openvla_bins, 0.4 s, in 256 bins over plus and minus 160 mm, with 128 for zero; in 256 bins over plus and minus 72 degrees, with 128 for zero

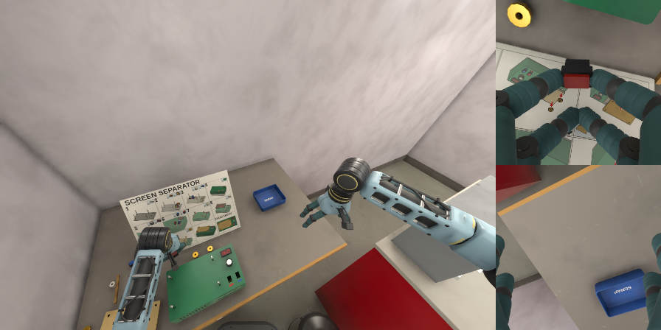R 257 185 561, 0 73 68, -100 0 0, 112, tips 19 -66 131, 19 66 131, -19 66 131, -19 -66 131. L -301 335 654, -17 55 82, -79 43 -45, 18, tips 19 16 130, 19 -18 131, -19 -4 131, -19 6 131. Base. Head 0 43. Camera 785, 0 -73 -68

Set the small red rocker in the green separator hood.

128 128 128 128 128 128 255 128 128 128 128 128 128 128 128 128 128 128 128 133 115 112 128 128 128 7 128 128 128 128 128 128 128 128 128 128 128 128 128 128 128 128 128
